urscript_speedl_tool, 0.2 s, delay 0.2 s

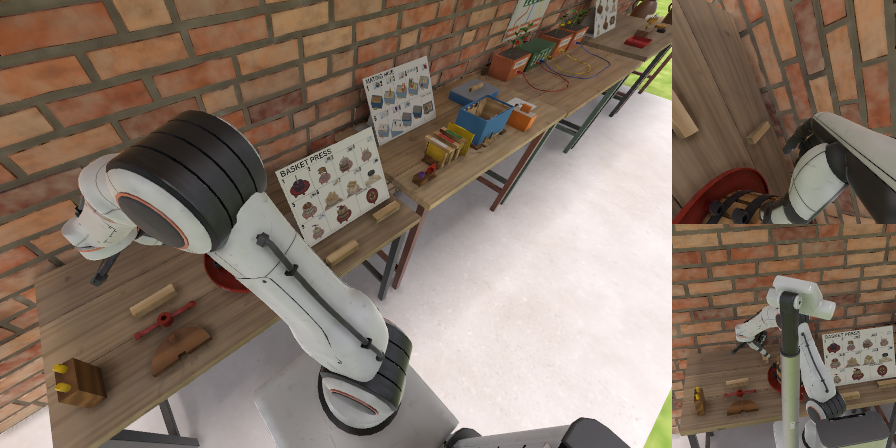R -450 644 498, 37 83 41, -76 2 65, 63, tips 22 5 177, 22 117 178, 9 62 105, -14 57 94, -31 56 84. Base. Camera 862, 0 77 63, 100 0 0

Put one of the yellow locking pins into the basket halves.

speedl(in_tool([0.197, -0.012, -0.115, -0.19, -0.07, -0.31]), a=5)
rq_move(184)
set_thumb([0.000, 0.034, -0.001])
set_index([0.000, -0.016, 0.000])
set_middle([0.000, 0.000, 0.000])
set_ring([0.000, 0.000, 0.000])
set_little([0.000, 0.000, 0.000])
set_base([0.000, 0.000, 0.00])
